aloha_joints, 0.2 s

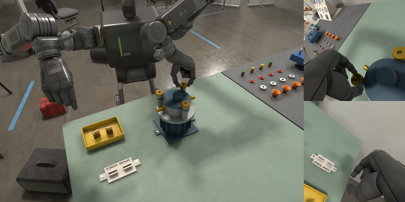R joints 119 50 -79 95 -95 82 -148, 564 -221 1050, 0 1 -100, 97 26 0, 7, tips 15 31 124, 15 63 125, 6 44 74, -10 40 66, -22 39 60. L joints 147 17 -123 105 111 -100 146, 453 149 979, 0 1 -100, -20 -98 -1, 12, tips 16 -28 124, 16 -67 125, 6 -43 71, -10 -40 63, -21 -39 57. Torso joints 176. Base. Camera 1037 -51 1417, -76 10 -65, 17 98 -5
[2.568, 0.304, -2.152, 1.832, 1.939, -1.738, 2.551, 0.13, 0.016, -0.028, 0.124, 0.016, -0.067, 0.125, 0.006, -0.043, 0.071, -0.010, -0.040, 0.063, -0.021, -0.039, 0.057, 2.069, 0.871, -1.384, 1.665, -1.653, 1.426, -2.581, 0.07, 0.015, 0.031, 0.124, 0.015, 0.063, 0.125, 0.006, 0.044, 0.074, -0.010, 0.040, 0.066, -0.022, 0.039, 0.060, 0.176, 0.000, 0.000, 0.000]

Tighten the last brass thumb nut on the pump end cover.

[2.597, 0.446, -2.099, 2.035, 1.696, -1.585, 2.202, 0.00, 0.015, -0.038, 0.121, 0.017, -0.056, 0.122, 0.006, -0.043, 0.068, -0.010, -0.040, 0.061, -0.020, -0.039, 0.056, 2.068, 0.871, -1.385, 1.665, -1.654, 1.425, -2.581, 0.08, 0.014, 0.031, 0.125, 0.015, 0.063, 0.125, 0.006, 0.043, 0.073, -0.010, 0.040, 0.066, -0.021, 0.039, 0.060, 0.176, 0.000, 0.000, 0.000]
